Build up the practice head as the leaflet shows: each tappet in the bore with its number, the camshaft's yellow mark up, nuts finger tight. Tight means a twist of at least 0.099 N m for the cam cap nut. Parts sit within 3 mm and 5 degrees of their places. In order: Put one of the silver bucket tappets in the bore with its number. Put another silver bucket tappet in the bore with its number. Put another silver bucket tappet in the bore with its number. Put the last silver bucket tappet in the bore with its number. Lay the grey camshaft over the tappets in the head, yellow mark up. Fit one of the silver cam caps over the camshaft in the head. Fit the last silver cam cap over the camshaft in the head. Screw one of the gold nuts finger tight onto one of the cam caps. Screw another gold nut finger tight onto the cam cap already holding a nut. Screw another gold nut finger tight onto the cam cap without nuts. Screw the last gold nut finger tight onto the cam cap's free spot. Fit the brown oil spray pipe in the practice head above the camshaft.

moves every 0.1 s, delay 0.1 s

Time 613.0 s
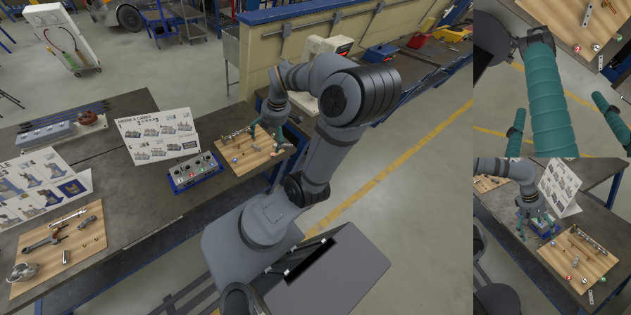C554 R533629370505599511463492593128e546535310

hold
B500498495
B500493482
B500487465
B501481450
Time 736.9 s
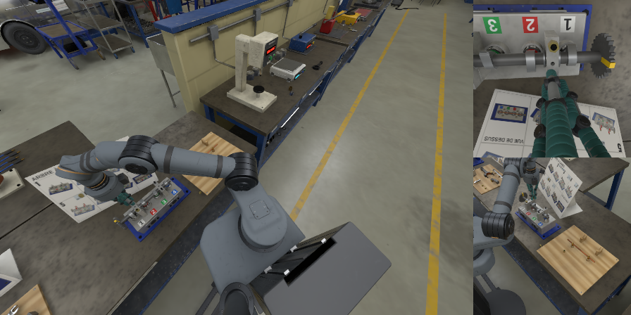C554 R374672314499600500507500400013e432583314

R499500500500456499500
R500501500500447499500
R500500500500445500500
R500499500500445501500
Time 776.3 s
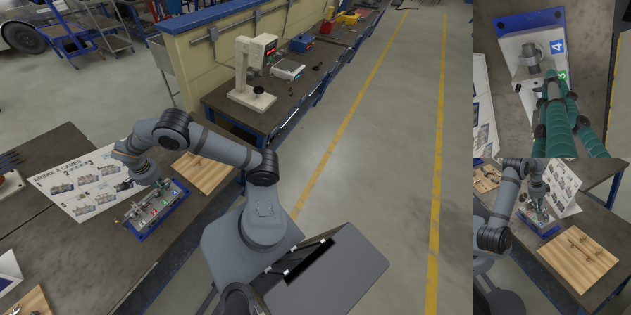C554 R405674331499600501598501481012e456570325

R501499499500555500500
R501499499500555500500e503506500
R501499499500556500500
R501499499500551500500
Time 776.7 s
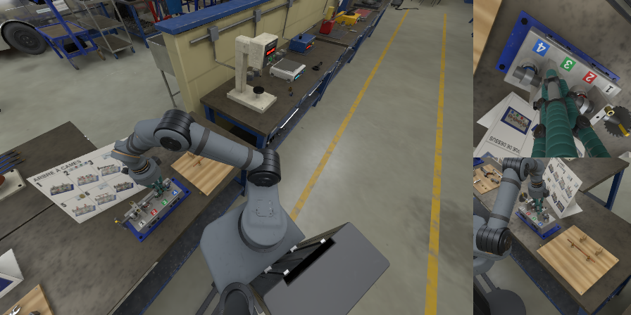C554 R405673331499600500552501414012e457571325

R501499499499531500500
R501499499499512500500
hold
hold
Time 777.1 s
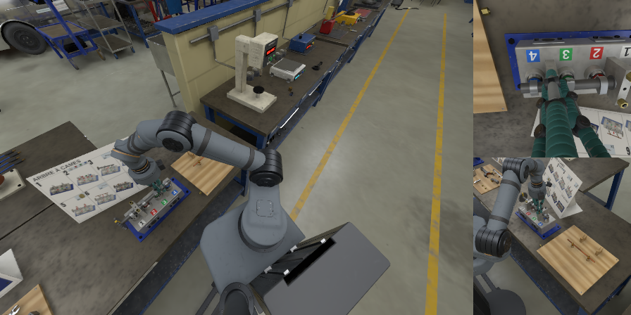C554 R405673331499600500505500400012e458572325

R501499499500498499510
R501499499500493499507
R501499499500475500500
R501500500500456501500
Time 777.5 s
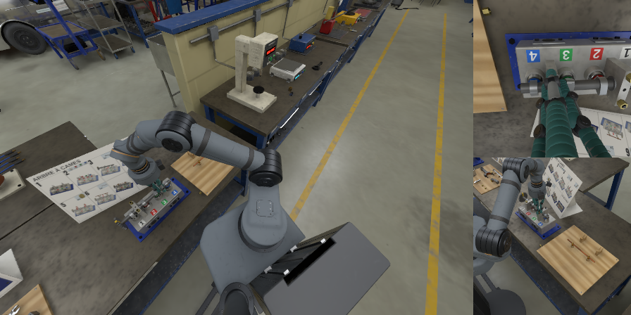C554 R405673331500600500506500400013e457572325

R500500501500446500500
R499500501500445500500
R499500500500445500500
R500500500500445500500e499498500
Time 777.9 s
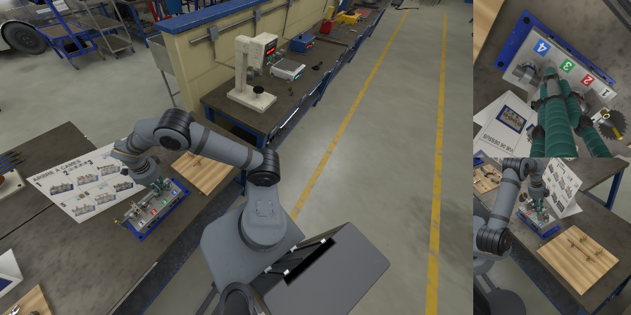C554 R405673331499600500573501432019e456570325

R500500500500445500500
R501500500500445500500
R500499500500446500500
R500500500500446500500
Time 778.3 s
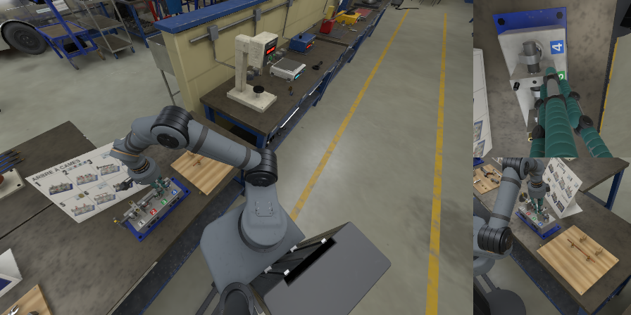C554 R405672331499600500600501508019e456568325

R499500500500445500500
R500500501500445500500e500502501
R500500500500445500500
R501500500500445500500
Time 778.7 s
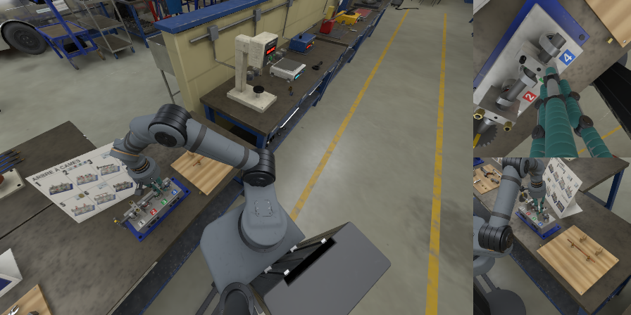C554 R405672331499600500570501571019e455567325

R500500500500444500500
R500500500500445500500
R500500499500445500500
R500500500500445500500
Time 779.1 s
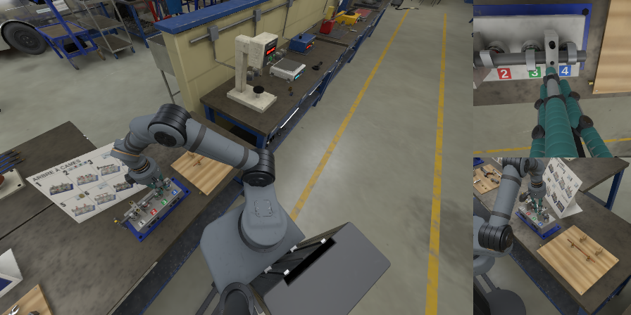C554 R405672331499600500484500599019e455567325

R500500500500445500500
R500500500500445500500
R500500500501445500500e499502499
R500500500501445500500
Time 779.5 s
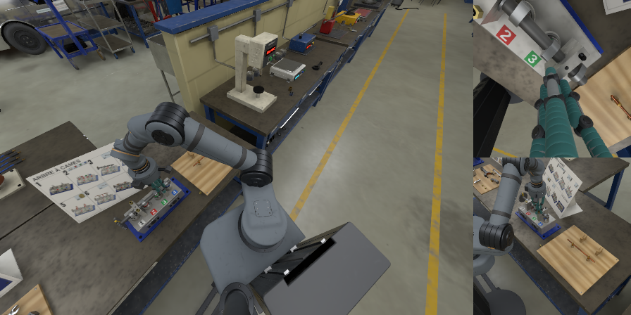C554 R405673331499600500417500555019e454565325

R500500500500445500500
R500500500500447500489
R500500500500454500500
R500500500500466500500
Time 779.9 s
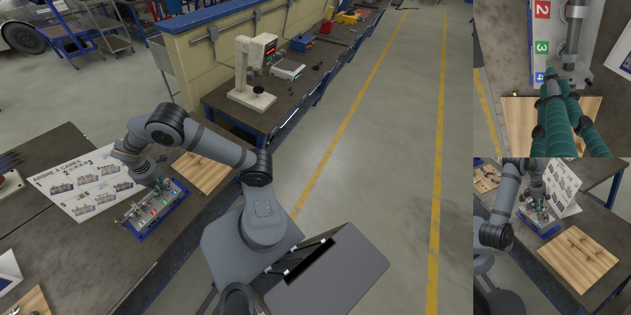C554 R405673331499600500403499477019e454566325

R501500499500494500500
R501500500500521500500
R501500500500541499500
R501500500500551499495
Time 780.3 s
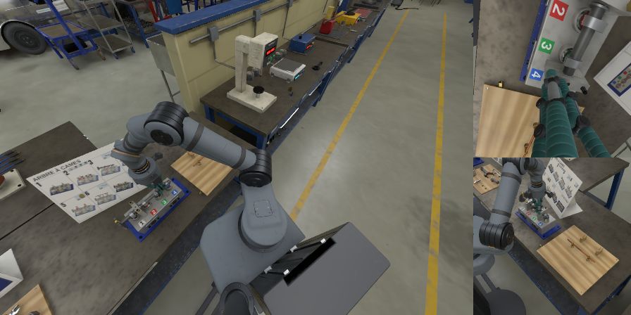C554 R405673331499600500407499464012e453565325

R501500499500556500504e503503499
R501500499499556500500
R501500499499556500500
R501500499499555500500
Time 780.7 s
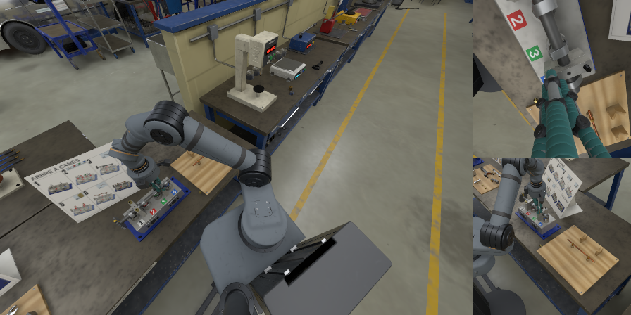C554 R405671331499600501405499532012e454564325

R501500499500555500500
R501500499500555500500e503503500
R501500499499556500500
R501500499499555500500
